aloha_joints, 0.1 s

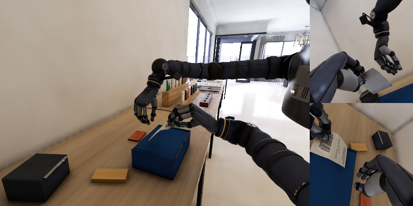R joints 85 2 -78 52 85 -67 -14, 641 74 993, -6 -12 -99, 47 87 -14, 12, tips 15 33 124, 21 60 126, 4 60 126, -12 61 122, -28 63 109. L joints 38 50 -74 130 -52 -75 93, 533 157 1030, 91 0 -42, -42 -1 -91, 0, tips 15 -43 123, 21 -53 124, 4 -55 125, -12 -50 120, -28 -52 110. Torso joints 701. Base. Camera 456 640 1228, 27 -93 -26, -96 -28 0
[0.671, 0.872, -1.288, 2.264, -0.912, -1.312, 1.618, 0.00, 0.015, -0.043, 0.123, 0.021, -0.053, 0.124, 0.004, -0.055, 0.125, -0.012, -0.050, 0.120, -0.028, -0.052, 0.110, 1.475, 0.044, -1.366, 0.915, 1.485, -1.176, -0.240, 0.12, 0.015, 0.033, 0.124, 0.021, 0.060, 0.126, 0.004, 0.060, 0.126, -0.012, 0.061, 0.122, -0.028, 0.063, 0.109, 0.701, 0.000, 0.000, 0.000]

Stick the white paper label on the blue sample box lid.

[0.681, 0.809, -1.328, 2.238, -0.939, -1.256, 1.621, 0.00, 0.015, -0.049, 0.120, 0.021, -0.047, 0.122, 0.005, -0.051, 0.123, -0.012, -0.051, 0.120, -0.028, -0.052, 0.110, 1.475, 0.042, -1.365, 0.912, 1.486, -1.176, -0.241, 0.12, 0.015, 0.034, 0.124, 0.021, 0.060, 0.125, 0.004, 0.061, 0.126, -0.012, 0.061, 0.122, -0.028, 0.063, 0.109, 0.701, 0.000, 0.000, 0.000]
